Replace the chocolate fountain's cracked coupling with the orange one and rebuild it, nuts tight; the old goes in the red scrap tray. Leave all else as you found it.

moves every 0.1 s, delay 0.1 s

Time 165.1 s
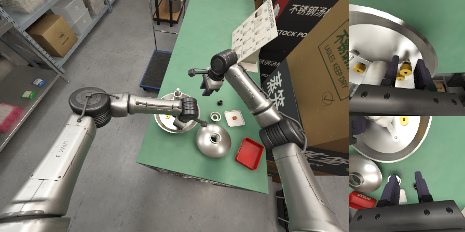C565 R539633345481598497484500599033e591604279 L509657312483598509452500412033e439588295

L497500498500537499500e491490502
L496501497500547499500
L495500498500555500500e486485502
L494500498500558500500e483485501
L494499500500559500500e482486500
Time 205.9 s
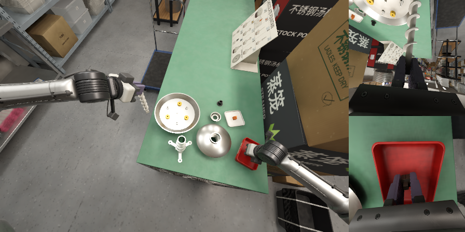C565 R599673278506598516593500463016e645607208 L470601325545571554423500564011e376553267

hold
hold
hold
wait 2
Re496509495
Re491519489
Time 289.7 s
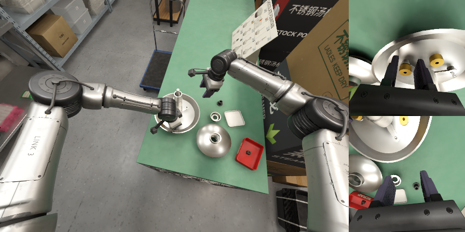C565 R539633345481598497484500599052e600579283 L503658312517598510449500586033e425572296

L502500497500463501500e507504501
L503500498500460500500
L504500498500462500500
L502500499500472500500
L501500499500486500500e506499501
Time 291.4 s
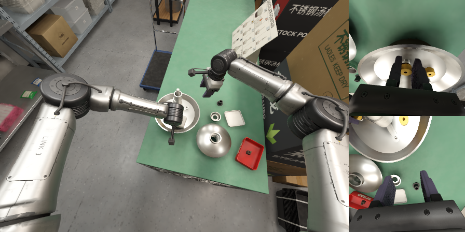C565 R540632345481598497484500599052e600579283 L505657311507598518406500534022e429575296

L497500502500539500500
L497500502500542500500
L497500503501540500500e496490500
L498500503501529500500
L499500502501514501500
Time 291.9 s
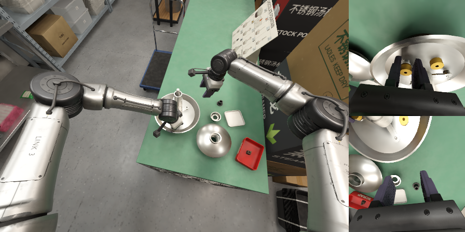C565 R539632345481598497484500599052e600579283 L504658312517598510444501583024e426572296

L499500500500504501500
hold
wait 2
R500500500500500500481 L500500500500499500511
hold
hold
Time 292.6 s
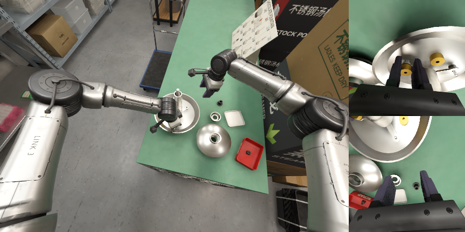C565 R540633345481598497484500599052e600579283 L503658312517598509456500590022e426571296

hold
hold
hold
hold
hold
R493502500500494500500 L499493500
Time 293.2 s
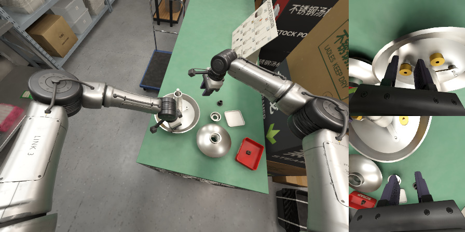C565 R540633345481598497484500599033e600579283 L503658312517598509455500589033e426571296

R482505501500484500500 L498481501
R468511502500475500500 L490478508
R455518503500468500500 L476487518
R450525501500470500500e448511514 L469498521
R450530498500478500500e449513510 L472503519500499500500
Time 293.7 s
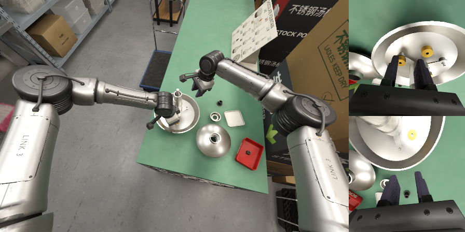C565 R528637345483598491453500588033e587582287 L499651316517598509455500589033e421567295

R463531498500487500500e460514504 L482503513
R480529499 L493502505
R494520500500499500500
R500509500
hold
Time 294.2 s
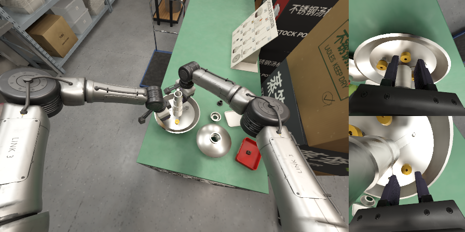C565 R511652345486598487435501576033e569589289 L490652321517598509455500589033e415567293

hold
R500510500501500500500 L499510500
R500520500 L500520499
R500523499 L500522498
R500517500 L500517499
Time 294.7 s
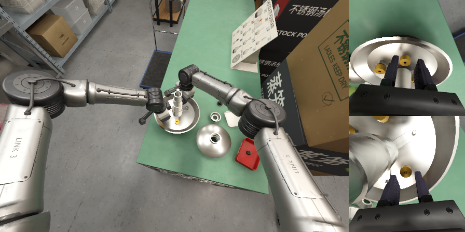C565 R512656345486598488434500575033e568591288 L490656321517598509455500589033e416570293

R500509501 L500509501
L500503500
L500500500
hold
R500500500500500500467 L500500500500500500467
hold
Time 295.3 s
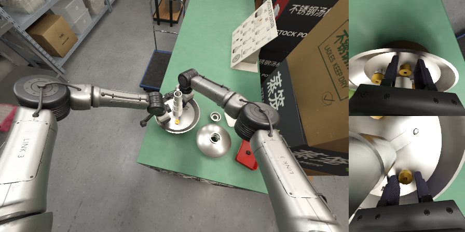C565 R511661345486598488434500575033e566594288 L490661321517598509455500589033e416573293

hold
hold
hold
hold
R500498500500499500500 L500498500
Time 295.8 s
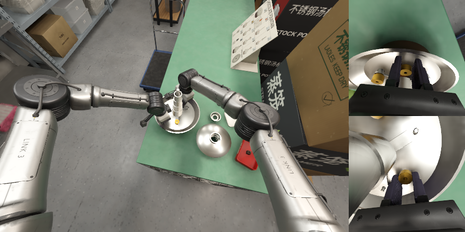C565 R511661345486598488434500575024e566594288 L490661321517598509455500589024e416573293

R501489500500497500500 L500491501e501491501
R503480500500493500500 L499483503
R509480500500480500500 L497481511500498500500
R515486498500466500500 L494484519499497500500
R515492494499459500500e503493502 L496490524499496500500
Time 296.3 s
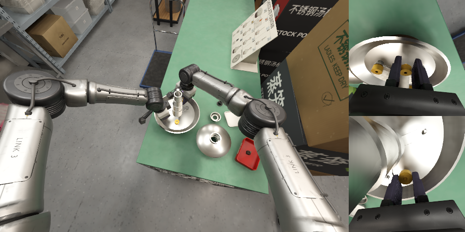C565 R514654344489598485420500560024e568591289 L489654324517598509453500588024e416569293

R512496491500458500500e505492502 L500495525500496500500
R509499489500462500500 L504499523501497500500
R507500489500470500500 L506500518501497500500
R504500494500483500500 L504500510
hold
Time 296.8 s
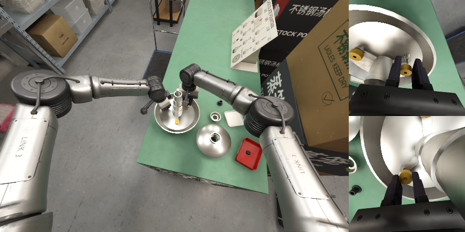C565 R519653340500598481400500499024e572588289 L490652335516598510448500585024e419570294

hold
L500500500
R500501499 L500501500
R500505499 L500505500
R500510499 L499510499
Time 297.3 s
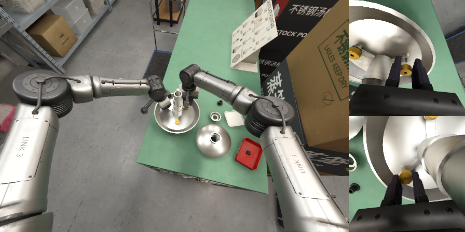C565 R519653339500598481400500497024e572588289 L490653335516598510448500585024e419570294

R499511499 L499511499
R500510500 L499510499
R500506500
hold
hold
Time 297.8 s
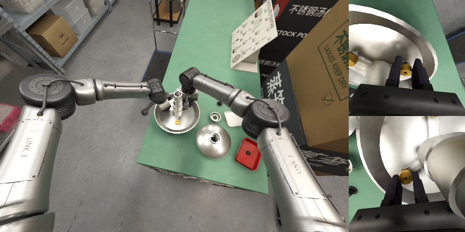C565 R519657339500598481400500497024e571590288 L490657335517598510448500585024e420573294

R501502499500511500500 L499501501500511501500
R502502499500523500500 L499501502500523501500e501503500
R503502499500536500500e514502497 L499501503500536500500
R504502498500546500500 L499501504500546500500
R504502497500552500500 L500501505500551501500
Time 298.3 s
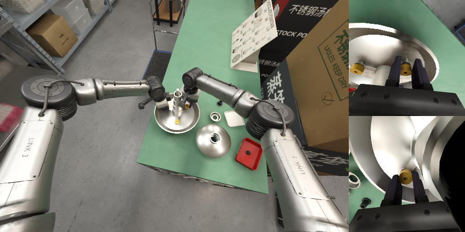C565 R520657339493598482406500535024e574591288 L490657336519598503484500599024e420575294

R504502496500554500500e525502494 L501501505500553500500e513511503
R503502495500555500500 L503501504500555500500e519509503
R502502495499556500500 L504501504500556500500e524508504
R501501495500556500500 L505501503500556500500e525508503
R500501494500556500500 L505501502500555500500e526506503
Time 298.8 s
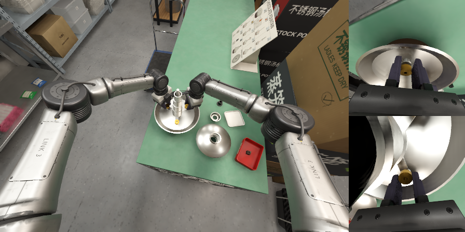C565 R522657337481598496478500598024e587592285 L491657339513598485574500567024e427580295

R499501495499552500500 L505501501500551500500e522504501
R498501496500547500500 L505501500500546500500e520503501
R498501497500534500500 L504501500500534500500e514502500
R499501498500517500500 L502501499500517500500e508501501
hold
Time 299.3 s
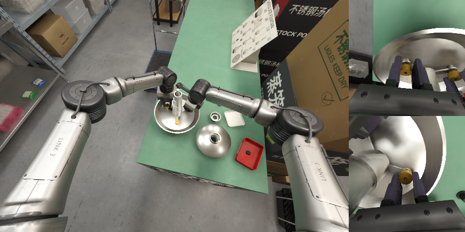C565 R522657335484598510554500584024e593592283 L493657340499598481600500495024e438582296

hold
R500501500
R500501500500500500510 L500501499500500500510
R500501500500500500509
hold
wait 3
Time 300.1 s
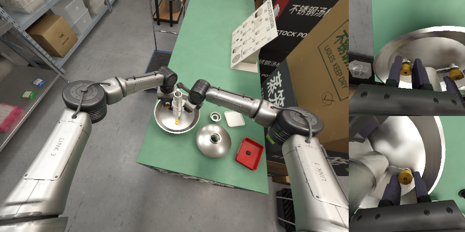C565 R522657335484598511555500583033e593592283 L493657340498598481600500494024e439582296

hold
R500500500 L500500501
R500500501500494500500 L499500501500494500500
R501499501500483500500 L498499500500483500500
R501499502500470500500 L497499500500470500500
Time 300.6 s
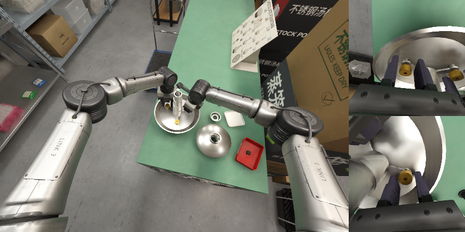C565 R522657335484598510553500585033e593592283 L493657340499598481600500497034e438582296

R501499505500457500500 L496500499500457500500e482497499
R500500506500449500500 L495501498500448500500e478494499
R499500505500445500500 L495500497500445500500e476493498
R498500505500444500500 L496499497500445500500e476493497
R497500504500444500500 L497499496500445500500e480491498
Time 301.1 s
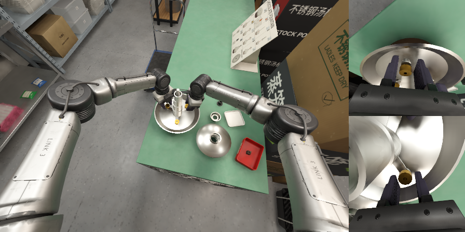C565 R522657337482598496478500598033e588591285 L491657339513598486573500568034e429580295

R497500504500445500500 L498500495500445500500e483490498
R496500503500447500500 L499500495500447500500e488490499
R496500502500449500500 L500500495500449500500e493490500
R496500502500453500500 L500500496500453500500e496490500
R497499502500459500500 L501499496500458500500e501488501
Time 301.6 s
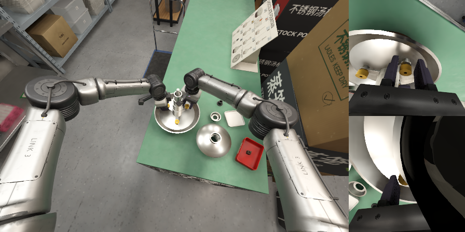C565 R520657339493598482407500536033e575590288 L490657337519598503485500599034e421575294

R498500501500475500500 L501500497500474500500
R499500500500490500500 L501500499
hold
hold
R500500500501501500467 L500500500500500500466
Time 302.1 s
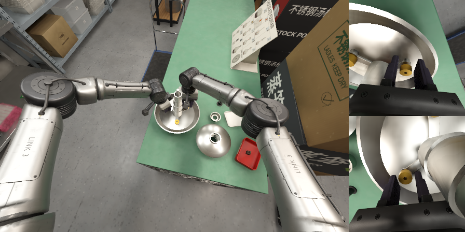C565 R519657339501598480400500497033e570590289 L490657335516598510448500585034e421572295

hold
R501500500500500500500 L500500500
hold
hold
R500500500
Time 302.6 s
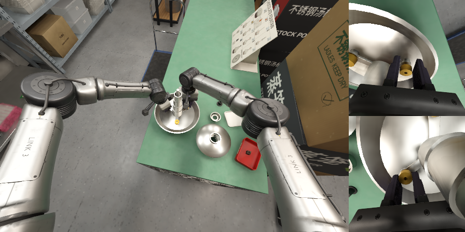C565 R519657339501598481400500497023e571590289 L490657335516598510448500585025e421572295

R500500500500502500500 L500500500500502500500
R501500500500511500500 L499500501500511500500
R502500500500523500500 L499500502499522500500
R503500499500536500500 L499500504499535500500
R504500498500545500500 L500500505500545500500
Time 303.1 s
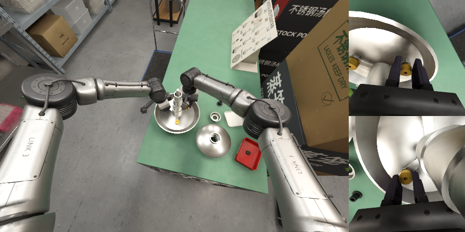C565 R520657339497598481401500514023e572590288 L490657336517598507462500593024e421574294

R504500497500550500500e524502495 L501500505500551500500e507510501
R504500496500553500500e526501494 L502500505500553499500e510516500
R503500496500555500500e525501493 L502500505500555499500e514518501
R502500495500556500500e523502493 L503500505500556500500e520513502
R501500495500555500500e520501493 L504500504500556500500e523507503
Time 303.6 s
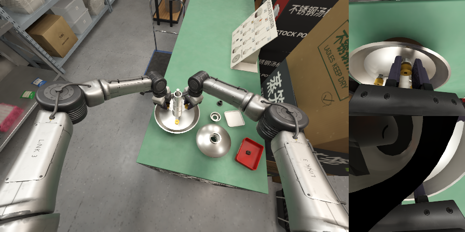C565 R522657338484598491451500587023e585592286 L490657338516598490550501586024e425581294

R500500495500555500500e516501494 L505500503500555499500e524505502
R499500495500552501500e512501495 L505500502500552500500e523503502
R498500496500546501500e508502497 L504500501500546500500e520501501
R498500497500533501500e504502498 L503500501500533499500e513500501
R499500499500517500500 L502500500500516499500
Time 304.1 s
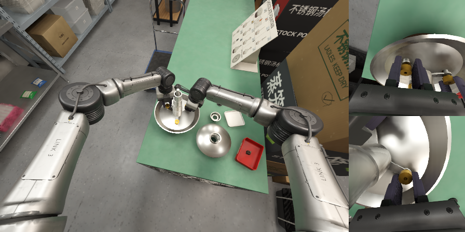C565 R522657335483598509542499591023e592592283 L492657340501598481600501509024e436583296

L500500500500505500500
R500500500
hold
R500500500500500500510 L500500500500500500510
L500500500500500500509
hold
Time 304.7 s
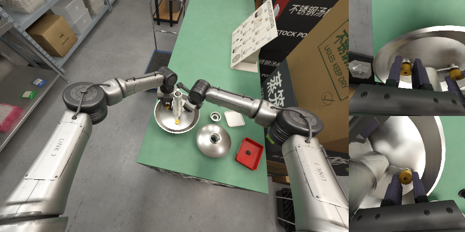C565 R522657335484598511555500583023e593592283 L493657340498598481600500494024e438583296

hold
hold
hold
R500500500500494500500 L500500500500494500500
R501500501500483500500 L498500500500483500500
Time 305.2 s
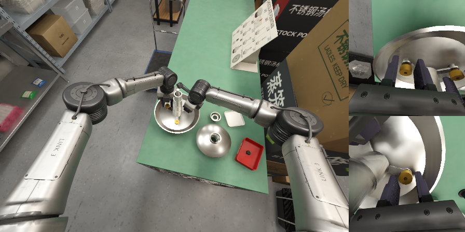C565 R522657335484598511555500584033e593592283 L493657340499598481600500495033e438583296

R501500503500470500500 L497500500500470500500
R501500505500457500500 L496500499500457500500e482498499
R500500505499449500500 L495500498500449500500e477496498
R499500505500445500500 L495500497500445500500e474495497
R498500505500444500500 L496500497500444500500e476495497
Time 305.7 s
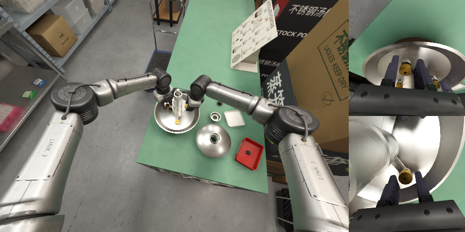C565 R522657337481598497488500599033e590592284 L491657339511598484580500560033e431583295

R497500504500445500500 L497500496500445500500e480493498
R497499504500445500500 L498499495500446500500
R496500503500446500500 L499500495500447500500
R496500502500449500500 L500500495500449500500
R496500502500453500500e479495505 L500500495500452500500e496490500
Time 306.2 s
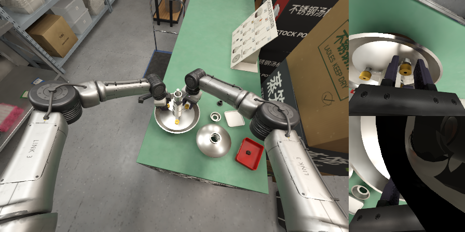C565 R520657339492598482410500544033e578591287 L490657337519598501494500600033e420579294

R497500502501459500500e483494504 L501500496500458500500e499490502
R498500501501475500500 L501499498500475500500
R500500500500490500500 L501500499499491500500
hold
R500500500 L500500500500500500500
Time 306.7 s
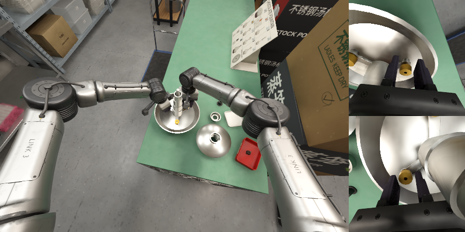C565 R519657339501598481400500496033e571590289 L490657335516598510448500585033e419576294

L500500500
hold
R500500500500501500467 L500500500500500500467
L500500500
hold
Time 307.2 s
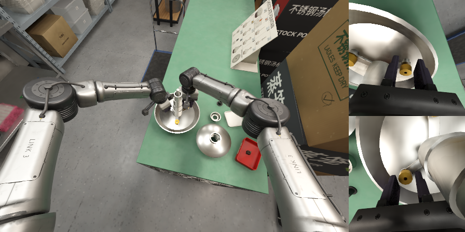C565 R519657339500598481400500498033e571590289 L490657335516598510448500585033e419576294

hold
hold
hold
hold
hold
R500500500500501500500 L500500500500502500500
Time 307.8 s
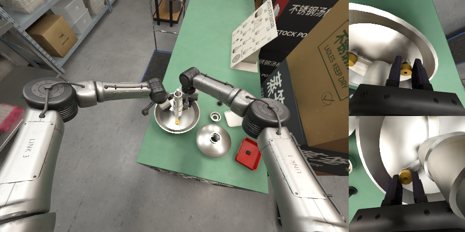C565 R519657339500598481400500498022e571590289 L490657335516598510448500585023e419576294

R501500500500511500500 L499500501500511500500
R502500500500523500500 L499500502500522500500
R503500499500536500500 L499500504500535500500
R504500498500545500500e521501496 L500500505500546500500e505507500
R504500497500551500500e524500495 L501500505500551500500e510507502
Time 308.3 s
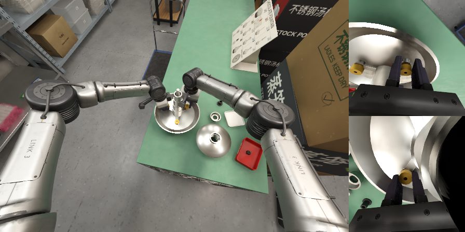C565 R521657339493598482407500537022e574591288 L490657336519598502484500599023e419578293

R504500496500553500500e525501494 L501500505500553500500e513507503
R503500496500554500500e524502493 L502501505500554500500e518508503
R502500495500555500500e523502493 L503501505500556499500e521507502
R501500495500556500500e520501493 L504501504500556499500e523506503
R500500495500555500500e516501494 L505500503501555500500e524504503
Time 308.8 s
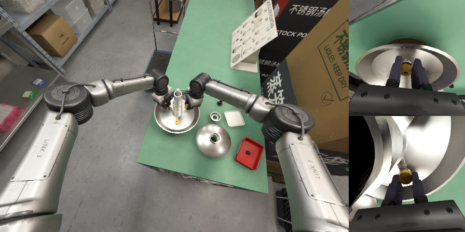C565 R522657337481598496479500598022e587591285 L491657339513598485574501567022e427582295

R499500495500551500500e511501496 L505500502501552500500e523503502
R498500496500546500500e507501497 L505500501500547499500e520502501
R498500497500534500500e503501498 L503500501500533499500e513500501
R499500498500516501500 L502500500500516500500
hold
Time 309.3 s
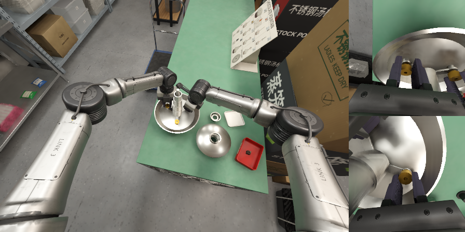C565 R522657335484598511554499584022e593592283 L493657340499598480600500496022e438583296

R500500500500500500500
hold
R500500500500500500511 L500500500500500500511
hold
hold
hold
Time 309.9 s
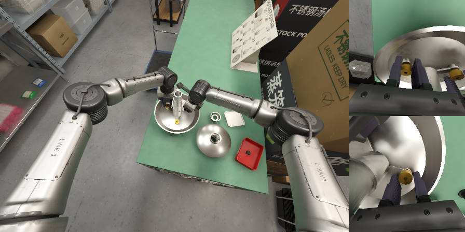C565 R522657335484598511555500583032e593592283 L493657340498598480600500494025e438583296

hold
hold
R500500500500494500500 L499500500500494500500
R501500501500484500500 L498500500500484500500
R501500503499471500500 L497500500501470500500
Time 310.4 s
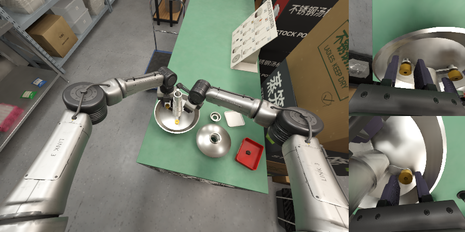C565 R522657335484598510550499587033e593592283 L493657340500598480600500500033e438583296

R501500505500457500500 L496500499501457500500e481498499
R500500505500449500500 L495501498500449500500e477496498
R499500505500445500500 L495500497500445500500e476496498
R498500505500444500500 L496500496500444500500e476495497
R497500504500444500500 L497499496500445499500e478493497
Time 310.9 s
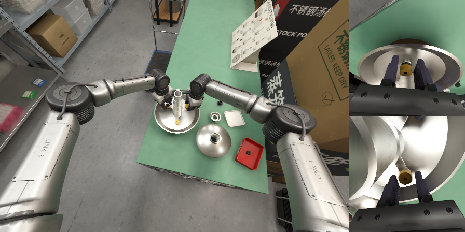C565 R522657337482598494468500595033e588592285 L491657339514598488566500575033e428582295

R497500504500445500500 L498500496500446499500e481492497
R497500503500447500500 L499500495500447500500e486491498
R496500503500449500500 L500500495499448500500e491491499
R496500502501452500500 L501500495499452500500e496491500
R496500501501459500500 L501500496500459500500e500493501
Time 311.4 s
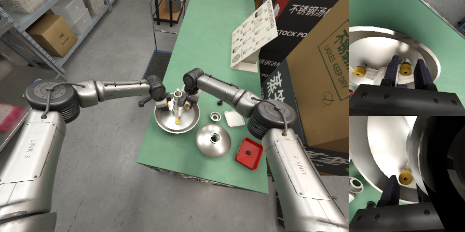C565 R520657339495598481404500528033e575590288 L490657336518598504476500597033e420578294

R498500500500475500500 L501500498500475500500
L500501499500490500500
L500500500
hold
hold
hold
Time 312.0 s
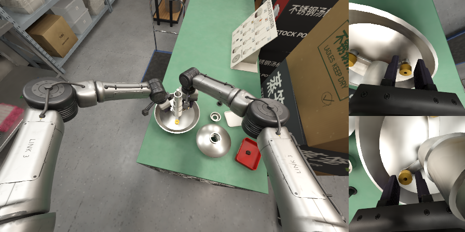C565 R519657339500598481400500498033e571590289 L490657336516598510447500585033e419576294

R500500500500500500467 L500500500500500500467
hold
hold
hold
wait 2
R500500500500506500500 L499500501500506500500
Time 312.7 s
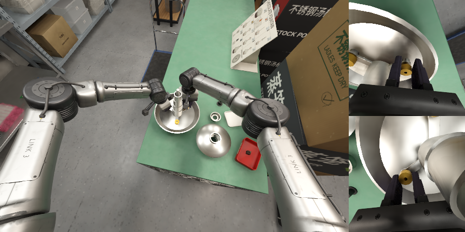C565 R519657339500598481400500498023e571590289 L490657335516598510447500585023e419576294

R501500500500516500500 L499500501500516500500
R503500500500529500500 L499500503500529500500
R504500499500541500500 L499500504500541500500
R504500498500549500500e523501496 L500500505500549500500e507507501
R504500497500552500500e525499495 L500500505500553500500e512507503
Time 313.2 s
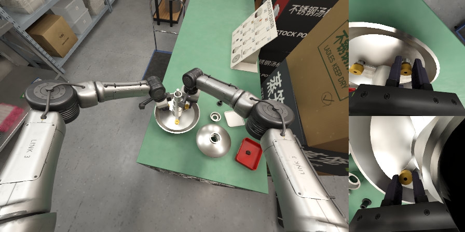C565 R520657339493598482407500536023e575591288 L490657336519598503484500599023e419578293

R503500497500553500500e525500494 L501500505500554500500e516507502
R503500496500555500500 L502500505501555500500e521507504
R502500495500556500500 L503500504501556500500e522506503
R501500495500556500500 L504500504500556500500e524506502
R500500495500554500500 L504501503500554499500e525504503
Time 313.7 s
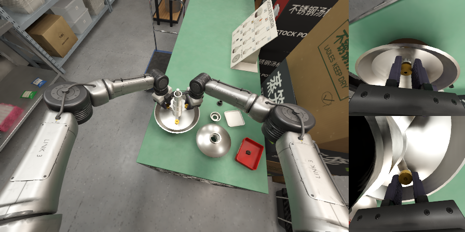C565 R522657337481598496479500598023e588591285 L491657339512598485574501567023e428582295

R499500496500549500500 L504500502500549499500
R499500496499541500500 L504500501501542499500
R499500498499525500500 L502500501501525499500
hold
L500500501500501500500
